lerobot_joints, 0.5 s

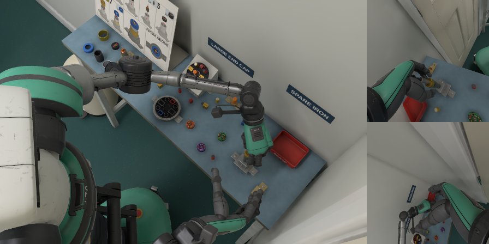R joints 17 13 -20 139 22 -83 110, 436 -10 378, 34 91 -22, 80 -40 -44, 96, tips 15 -12 123, 21 106 124, 4 106 125, -13 107 122, -28 104 102. L joints 46 31 -42 72 80 -76 -62, 528 149 106, 1 1 -100, -15 99 1, 33, tips 15 -22 125, 24 -71 125, 6 -71 125, -10 -40 66, -22 -40 58. Torso joints 390. Base. Camera 320 -202 1166, 2 41 -91, 99 -11 -3
{"right_j1.pos": 17.0, "right_j2.pos": 13.3, "right_j3.pos": -20.0, "right_j4.pos": 139.0, "right_j5.pos": 22.3, "right_j6.pos": -82.5, "right_j7.pos": 110.5, "right_grip.pos": 100, "right_thumb_x.pos": 14.9, "right_thumb_y.pos": -12.0, "right_thumb_z.pos": 123.1, "right_index_x.pos": 21.1, "right_index_y.pos": 105.7, "right_index_z.pos": 124.2, "right_middle_x.pos": 3.9, "right_middle_y.pos": 106.3, "right_middle_z.pos": 125.3, "right_ring_x.pos": -12.5, "right_ring_y.pos": 106.7, "right_ring_z.pos": 121.6, "right_little_x.pos": -28.1, "right_little_y.pos": 104.4, "right_little_z.pos": 102.2, "left_j1.pos": 45.7, "left_j2.pos": 31.4, "left_j3.pos": -41.7, "left_j4.pos": 71.8, "left_j5.pos": 79.9, "left_j6.pos": -75.7, "left_j7.pos": -62.2, "left_grip.pos": 35, "left_thumb_x.pos": 14.7, "left_thumb_y.pos": -22.4, "left_thumb_z.pos": 124.6, "left_index_x.pos": 24.2, "left_index_y.pos": -70.8, "left_index_z.pos": 125.2, "left_middle_x.pos": 6.3, "left_middle_y.pos": -71.0, "left_middle_z.pos": 125.2, "left_ring_x.pos": -10.2, "left_ring_y.pos": -40.1, "left_ring_z.pos": 66.1, "left_little_x.pos": -21.6, "left_little_y.pos": -40.0, "left_little_z.pos": 58.4, "t1.pos": 389.5, "forward.pos": 0.0, "left.pos": 0.0, "turn_left.pos": 0.0}

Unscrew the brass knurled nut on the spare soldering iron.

{"right_j1.pos": 17.0, "right_j2.pos": 13.3, "right_j3.pos": -20.1, "right_j4.pos": 139.1, "right_j5.pos": 22.2, "right_j6.pos": -82.6, "right_j7.pos": 110.5, "right_grip.pos": 100, "right_thumb_x.pos": 14.9, "right_thumb_y.pos": -12.0, "right_thumb_z.pos": 123.1, "right_index_x.pos": 21.1, "right_index_y.pos": 105.6, "right_index_z.pos": 124.2, "right_middle_x.pos": 3.9, "right_middle_y.pos": 106.3, "right_middle_z.pos": 125.3, "right_ring_x.pos": -12.6, "right_ring_y.pos": 106.7, "right_ring_z.pos": 121.6, "right_little_x.pos": -28.1, "right_little_y.pos": 104.3, "right_little_z.pos": 102.2, "left_j1.pos": 64.1, "left_j2.pos": 14.0, "left_j3.pos": -50.4, "left_j4.pos": 34.0, "left_j5.pos": 83.0, "left_j6.pos": -100.7, "left_j7.pos": -114.1, "left_grip.pos": 35, "left_thumb_x.pos": 14.3, "left_thumb_y.pos": -22.0, "left_thumb_z.pos": 124.7, "left_index_x.pos": 24.2, "left_index_y.pos": -70.8, "left_index_z.pos": 125.2, "left_middle_x.pos": 6.3, "left_middle_y.pos": -70.2, "left_middle_z.pos": 125.3, "left_ring_x.pos": -10.3, "left_ring_y.pos": -40.2, "left_ring_z.pos": 65.8, "left_little_x.pos": -21.2, "left_little_y.pos": -39.5, "left_little_z.pos": 59.1, "t1.pos": 389.6, "forward.pos": 0.1, "left.pos": 0.0, "turn_left.pos": 0.0}
